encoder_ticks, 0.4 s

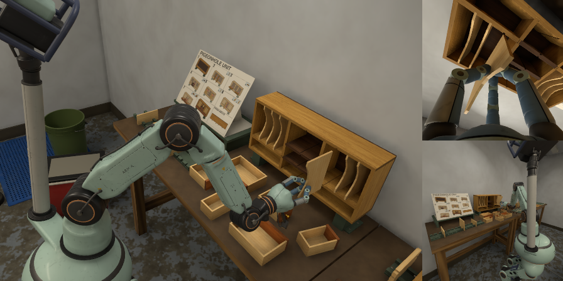R joints 50 35 110 -36 -73 -68, 512 -427 197, 97 -25 4, 25 97 0, 1, tips 0 -11 146, 4 5 145, -6 5 144. Torso joints 230. Base. Camera -341 -728 943, 63 53 -57, 68 -73 6
2617,2442,3303,1638,1218,1279,1,0,-11,146,4,5,145,-6,5,144,230,0,0,2048

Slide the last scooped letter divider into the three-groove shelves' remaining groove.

2613,2454,3284,1638,1219,1282,8,0,7,136,-14,-8,130,10,-6,132,230,0,0,2048
